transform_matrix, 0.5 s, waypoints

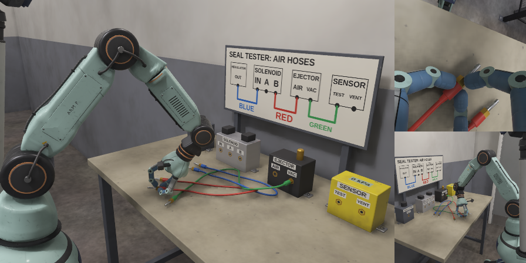R 326 -12 866, -42 40 -81, 32 90 29, 13, tips 0 -14 132, 12 7 132, -13 8 132. Base. Camera -160 -843 1388, 59 75 -32, 79 -62 0
matrix: -0.853 0.316 -0.415 0.326 0.138 0.904 0.405 -0.012 0.504 0.288 -0.815 0.866; gripper: 0.013; thumb: 0.000 -0.014 0.132; index: 0.012 0.007 0.132; middle: -0.013 0.008 0.132
base: 0.000 0.000 0.000

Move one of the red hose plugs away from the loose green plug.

matrix: -0.852 0.317 -0.417 0.326 0.137 0.904 0.406 -0.012 0.505 0.289 -0.813 0.893; gripper: 0.000; thumb: 0.000 -0.011 0.130; index: 0.009 0.005 0.130; middle: -0.009 0.005 0.129
